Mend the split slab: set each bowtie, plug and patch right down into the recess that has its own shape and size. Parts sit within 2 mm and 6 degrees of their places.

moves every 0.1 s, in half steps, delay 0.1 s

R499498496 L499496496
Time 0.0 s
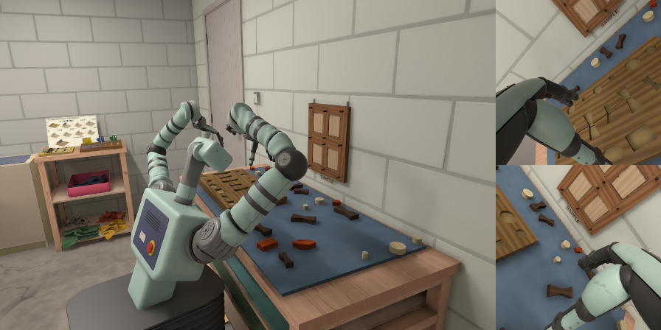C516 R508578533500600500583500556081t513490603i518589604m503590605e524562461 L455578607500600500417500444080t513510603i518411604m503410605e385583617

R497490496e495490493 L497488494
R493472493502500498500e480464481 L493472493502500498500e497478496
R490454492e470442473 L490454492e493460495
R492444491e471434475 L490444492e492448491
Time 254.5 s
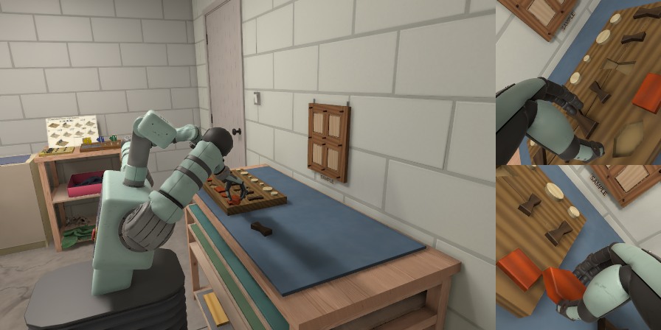C516 R480621557501600499595499531030t513516604i517558605m503559605e470547482 L451608633500600500401500486050t513492604i517429606m503429605e358574612

B500567500
B500568500
R499496494 B500567500
B500565500
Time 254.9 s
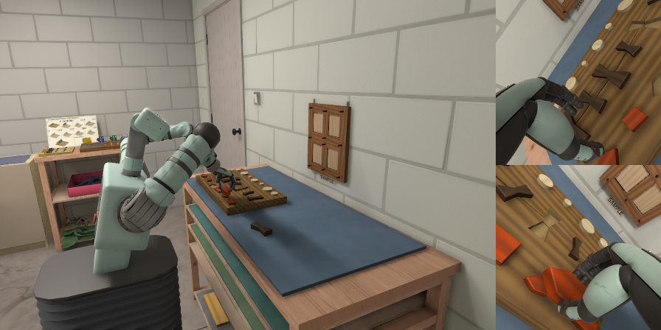C516 R468621585501600499595499531030t513516604i517558605m503559605e459547510 L440609661500600500401500486050t513492604i517429606m503429605e346574640

B500561500
B500557500
B500551501
B500544500
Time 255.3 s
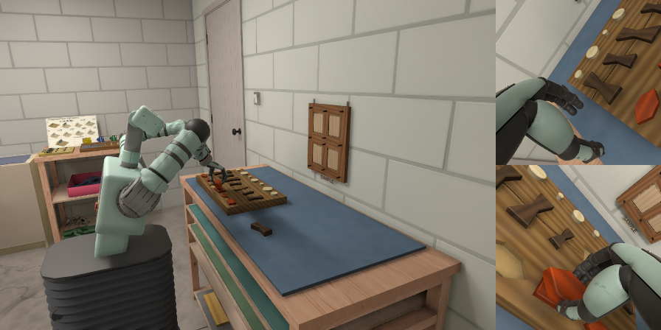C516 R458621610501600499595499531030t513516604i517558605m503559605e448547535 L429609687500600500401500486050t513492604i517429606m503429605e336574666

B500537500
B500529500
B500520500
B500511500
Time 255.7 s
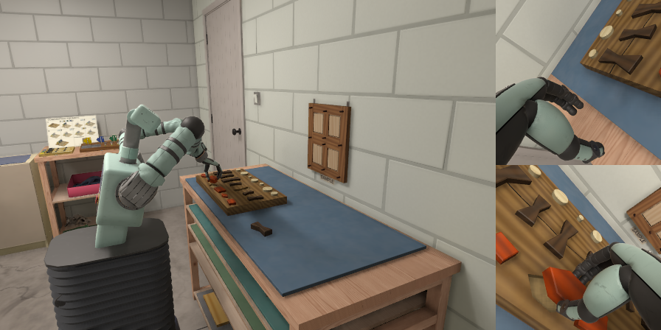C516 R451621626501600499595499531030t513516604i517558605m503559605e442547550 L422609703500600500401500486050t513492604i517429606m503429605e329574681

hold
hold
hold
hold
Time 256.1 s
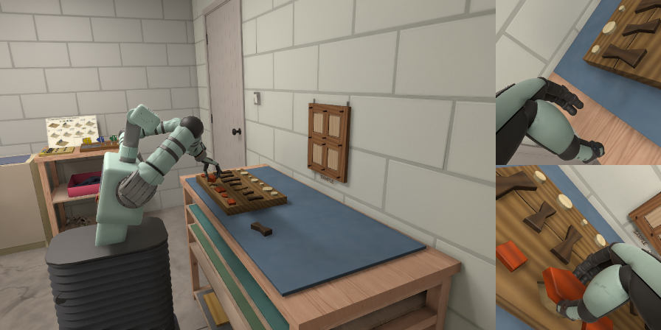C516 R450621628501600499595499531030t513516604i517558605m503559605e441547553 L422608705500600500401500486050t513492604i517429606m503429605e328574684

hold
R499508494
R504516487
R504516487
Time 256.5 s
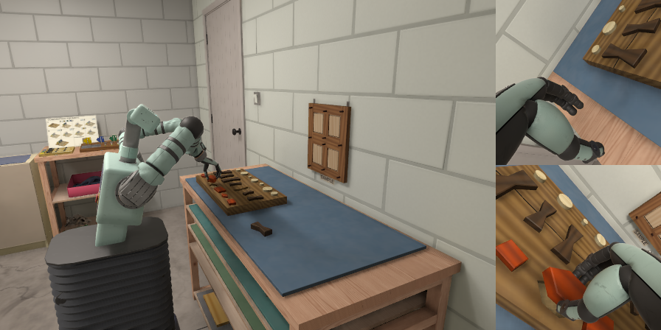C516 R450622628501600499595499531030t513516604i517558605m503559605e441547553 L421609705500600500401500486050t513492604i517429606m503429605e328574684

R501514494
R499508496
hold
hold
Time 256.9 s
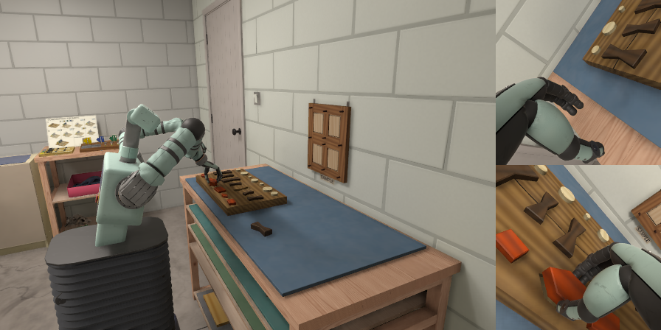C516 R451626627501600499595499531030t513516604i517558605m503559605e442549553 L422609705500600500401500486050t513492604i517429606m503429605e328574684

hold
R500500498
R500506498498500502500
R500506498
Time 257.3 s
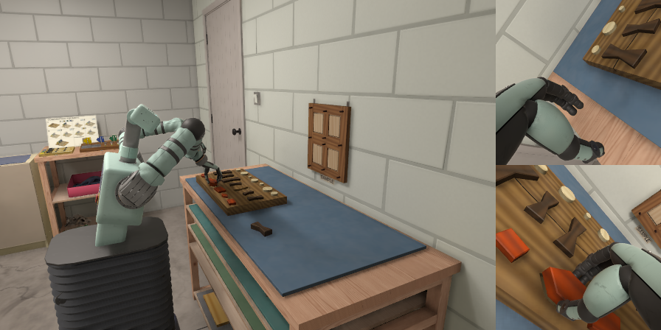C516 R451627627501600499595500531030t513516604i517558605m503559605e442549553 L422609705500600500401500486050t513492604i517429606m503429605e328574684

R500504498
R500506498
R499508496
R499508496
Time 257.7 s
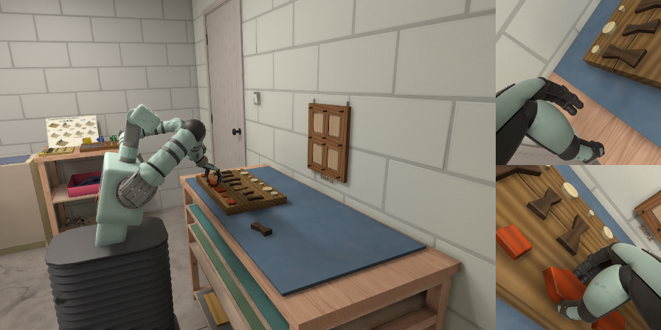C516 R451629627500600499595501531030t513517604i517558605m503559605e442550554 L422609705500600500401500486050t513492604i517429606m503429605e328574684

R500508498
R500506498
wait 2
R499502496t501511498i500493499m500497499
R499498496t500501500i500500501m500499500
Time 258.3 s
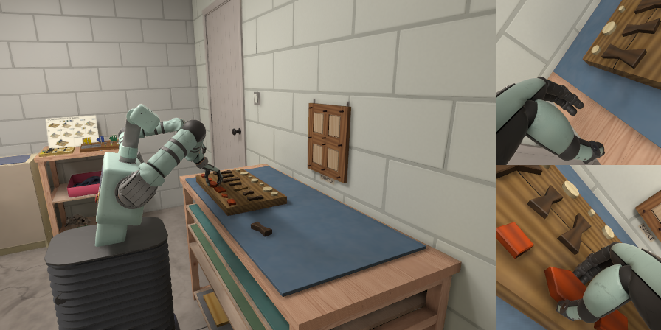C516 R451630627500600499595500531029t513517604i517558605m503559605e443551555 L421609705500600500401500486050t513492604i517429606m503429605e328574684

R497494496t500499500i500501500m500501500
R497490496t500498500i500501500m500502500
R497480496t500498500i500502499m500502500
R491472496t500501500i500499500m500499500
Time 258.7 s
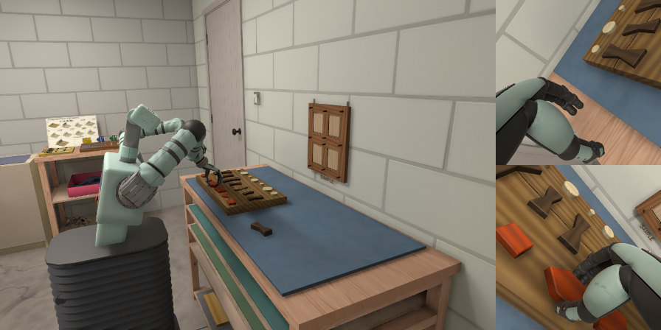C516 R451629627500600498595501531034t513514604i517561606m503561605e442550554 L422609705500600500401500486050t513492604i517429606m503429605e328574684

R478476492502502500500t500501500i500499500m500499500
R468486490t500502500i500501500m500501500
R474494493502500500500
R487500494
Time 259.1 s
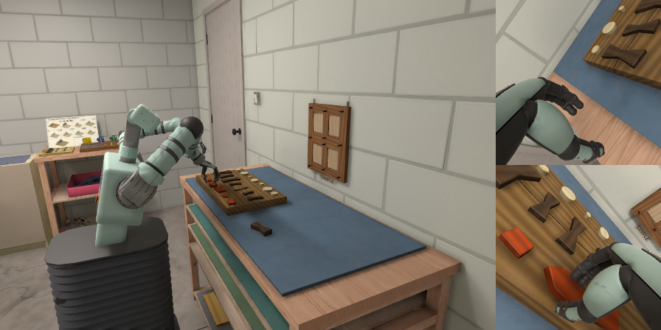C516 R447625626500600499595500530033t513515604i517560605m503561605e440547553 L421608705500600500401500486050t513492604i517429606m503429605e328574684

R495506497t500501500
R499508496
R499510496
R499516496
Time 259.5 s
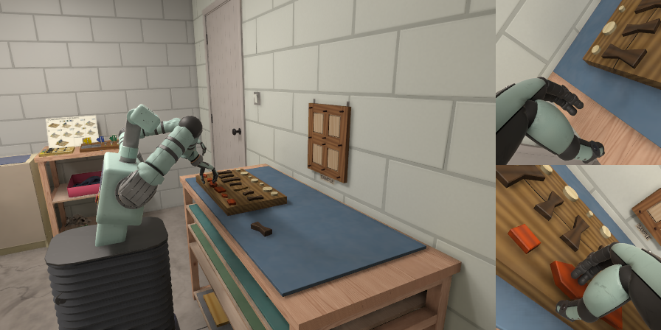C516 R445626626500600500595500530033t513516604i517562605m503562605e439547554 L422609705500600500401500486050t513492604i517429606m503429605e328574684

R501518496i501500500
R501520496
R499522496
R499524496i500501501m500501501
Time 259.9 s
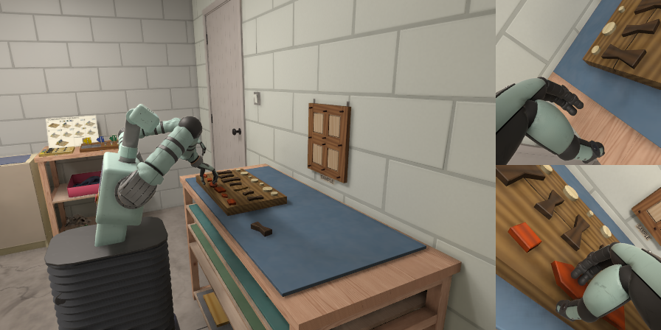C516 R446627626501600501595498530032t513516604i518561604m503561604e439547554 L421608705500600500401500486050t513492604i517429606m503429605e328574684

R500524498
Ri500502502m500502502
hold
Ri500503502m500503502
R499520494t500497500i501507502m500507502
R503496485i501508501m500508502
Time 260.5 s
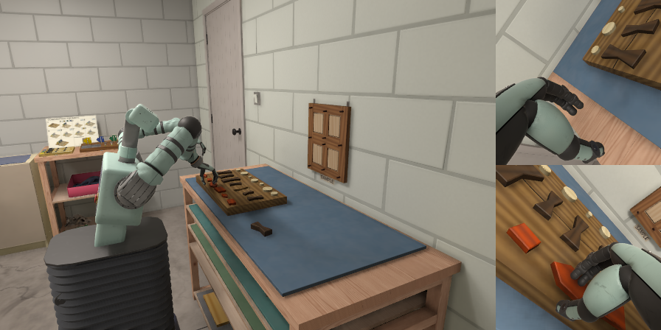C516 R446627626502600502595497530031t513516604i518560605m503560605e439548555 L421608704500600500401500486050t513492604i517429606m503429605e329574684

R513472471495498505500t500501500i500502501m500502501
R531464441498496502500
R544472410500494502500m500496499
R548486399500492502500i500498499
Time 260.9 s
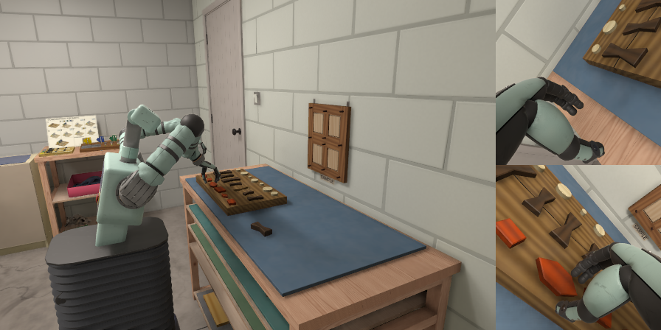C516 R450624619501600500595499532036t513516604i518564606m504564606e443544547 L422609705500600500401500486050t513492604i517429606m503429605e328574684

R550494401498492500500
R552498402498494500500 L500498498
R552500402498494500500
R552500402498492500500
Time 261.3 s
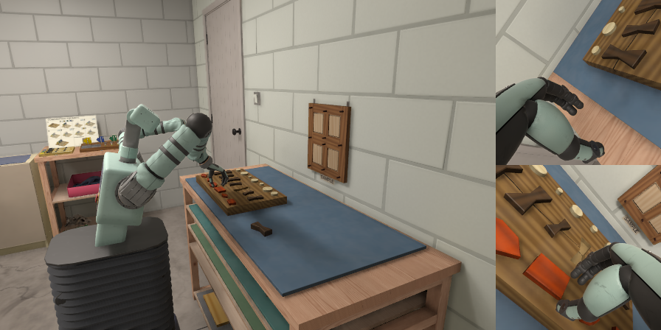C516 R461622598500600501593500537033t513517604i518562605m504562605e453542524 L421608705500600500401500486050t513492604i517429606m503429605e328574684

R552498400498492500500
R550498401498494498500
R550498401500494498500
R550498403500494500500
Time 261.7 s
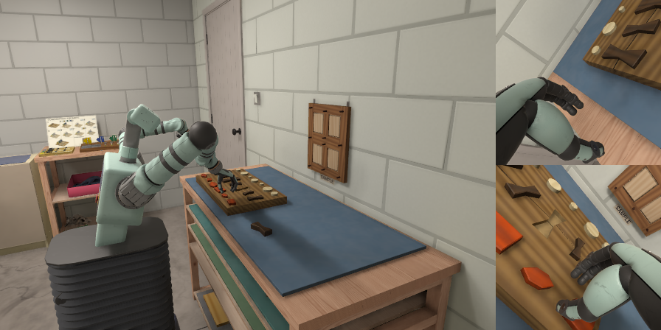C516 R472622576500600500590500543033t513517604i518562605m504562605e458547498 L422608705500600500401500486050t513492604i517429606m503429605e328574684

R550498403498494500500
R550498403498492500500
R552498402500492500500
R552498402500494498500
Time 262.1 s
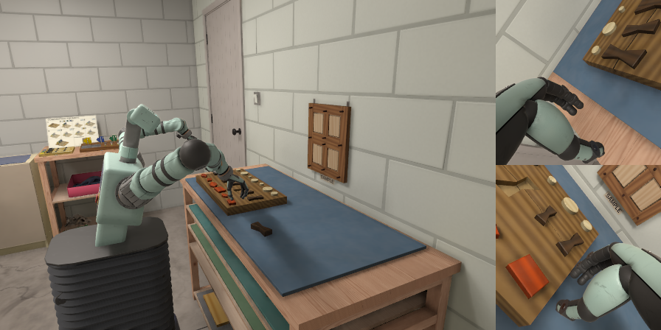C516 R484622555500600500588500548033t513517604i518562605m504562605e454557471 L422608705500600500401500486050t513492604i517429606m503429605e328574684

R550498403498494498500
R551500405498492500500
R551504407498492500500
R546512412498494498500
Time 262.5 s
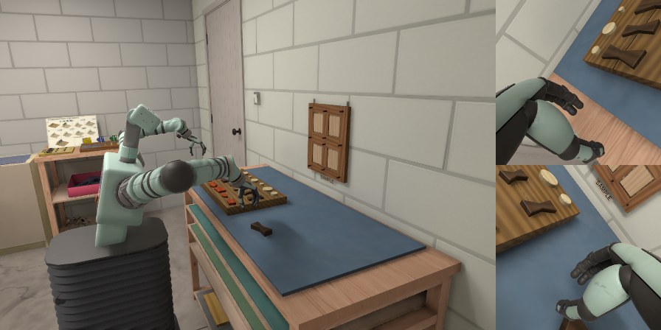C516 R495622533500600501585500553033t513517604i518562605m504562605e444567454 L422608704500600500401500486050t513492604i517429606m503429605e328574684

R538522423500494498500
R525528450
R512528475
R502516491
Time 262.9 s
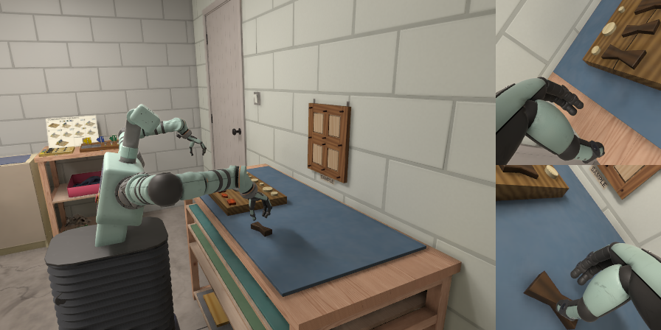C516 R504627517500600501583500556033t513517604i518562605m504562605e438572447 L422608704500600500401500486050t513492604i517429606m503429605e328574684

hold
hold
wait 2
R498498500
R498498502
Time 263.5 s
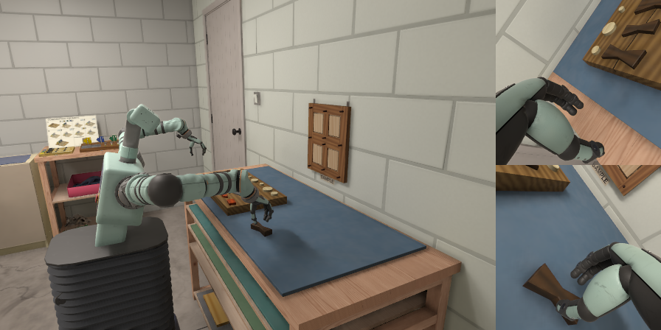C516 R505630516500600500583500556033t513517604i518562605m504562605e438573447 L422608704500600500401500486050t513492604i517429606m503429605e328574684

hold
R498496500500498500500
hold
R498498498500500500500
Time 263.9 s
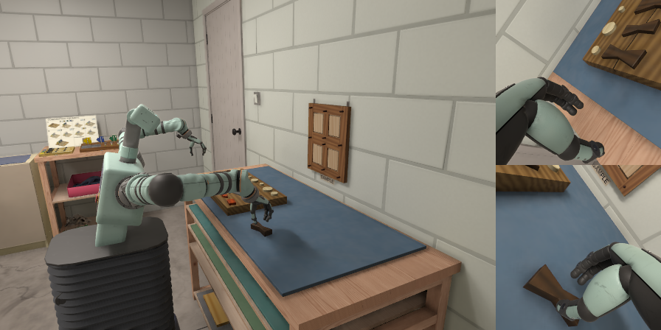C516 R505630516500600500583500556033t513517604i518562605m504562605e438573448 L422608705500600500401500486050t513492604i517429606m503429605e328574684

R500504498
R500516500
R500524500500498500500
R500524498t500506499i500497499m500498499
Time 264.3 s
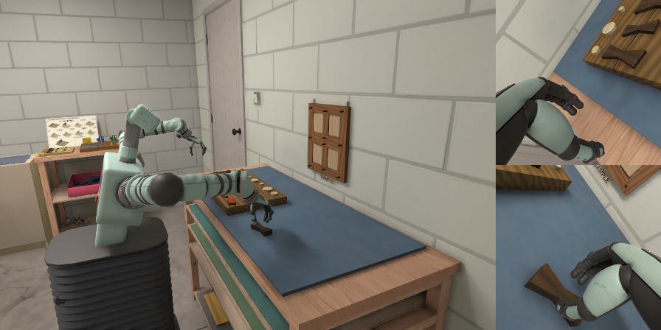C516 R505632517500600500583500556033t513517604i518562605m504562605e438573448 L422608704500600500401500486050t513492604i517429606m503429605e328574684

R498520498t500502500i500499500m500498500
R498512500t500506500i500494500m500493500
Rt500509501i500490501m500489501
Rt500504500i500496500m500497500
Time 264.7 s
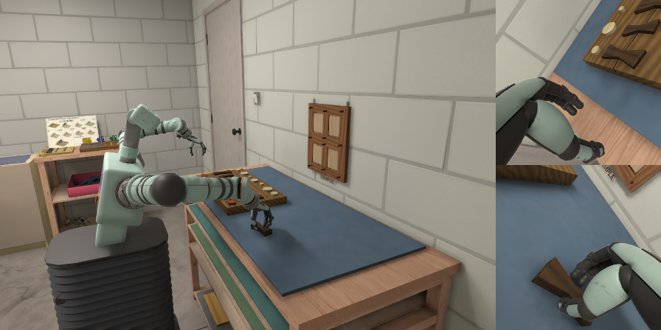C516 R505637517500600500582500557027t513520604i518559605m504559605e440573449 L422608704500600500401500486050t513492604i517429606m503429605e328574684

Rt500509498i500495499m500497499
Rt501516495i499491497m500495498
Rt502519493i499488496m500493497
Rm500493497
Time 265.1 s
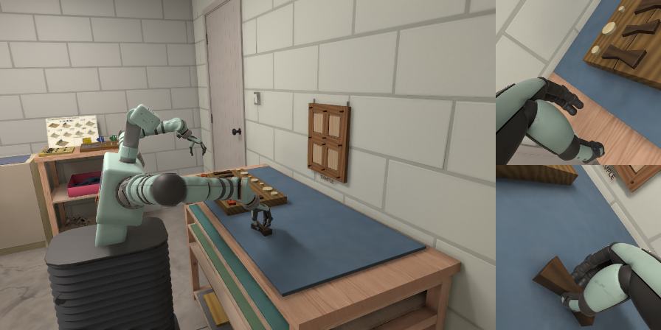C516 R505637517500600500582500557013t513527604i518553605m504554605e440573449 L422608705500600500401500486050t513492604i517429606m503429605e328574684

R498498498i500488496
R498486498t501517494m500493498
R498464500500498500500
R494446513500490500500
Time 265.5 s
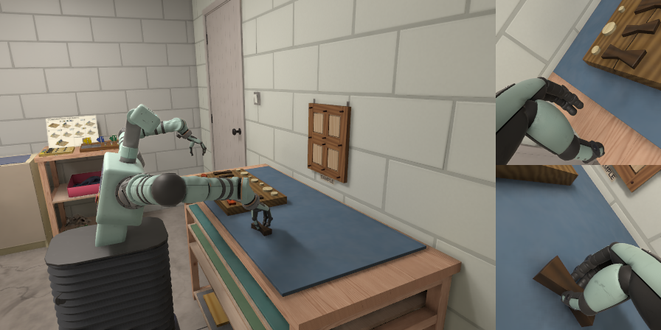C516 R505636517500600500582500557012t513528604i518552605m503553605e439573448 L422608705500600500401500486050t513492604i517429606m503429605e328574684

R491436536500476500500
R487446558500466500500e526474530
R484466574500462500500
R483482583500462500500
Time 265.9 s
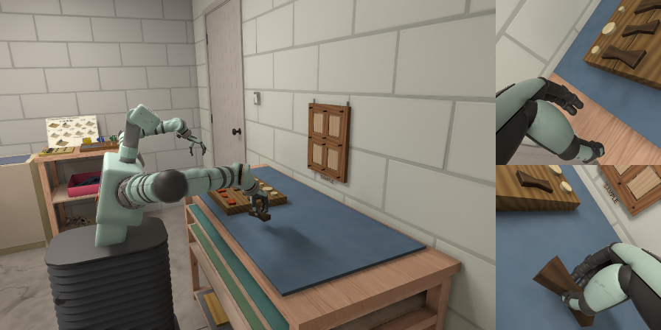C516 R503624524500600500572500570012t513528604i518552605m503553605e441570451 L422608704500600500401500486050t513492604i517429606m503429605e328574684

R482492585500464500500
R482496585500464500500
R480498585502462500500
R480498585502462500500
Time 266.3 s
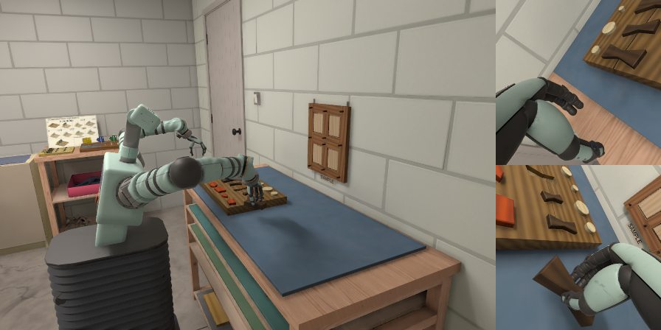C516 R500622543500600499549501587012t513528604i518552605m503553605e451565462 L422608705500600500401500486050t513492604i517429606m503429605e328574684

R482498585502464500500
R481496583502464500500e542500569
R481496583500464500500e539500574
R482498585500464500500e540510578
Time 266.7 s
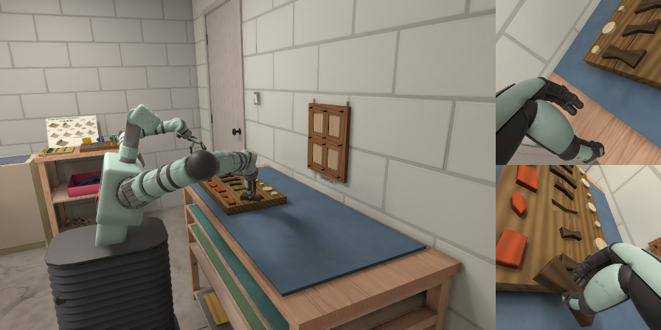C516 R496622563500600499522501598012t513528604i518552605m503553605e460564476 L422609705500600500401500486050t513492604i517429606m503429605e328574684

R482498585502464500500e536514581
R481498583502464500500e532520581
R481496583502464500500
R481498583502462500500e529546586
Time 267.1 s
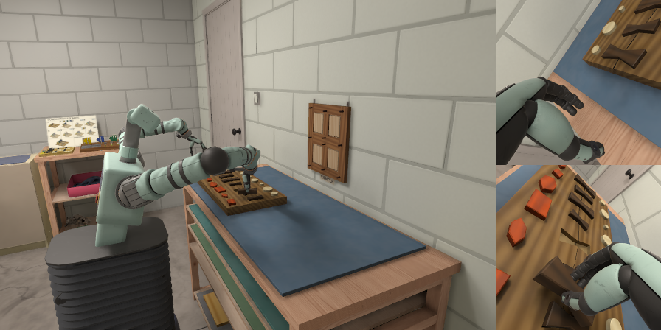C516 R493622582500600499493501600012t513528604i518552605m503553605e468566493 L422609705500600500401500486050t513492604i517429606m503429605e328574684

R481498583502462498500e525558587
R483502579502466498500e519566590
R483504572502468500500e509564590
R485512558500476500500e501554579
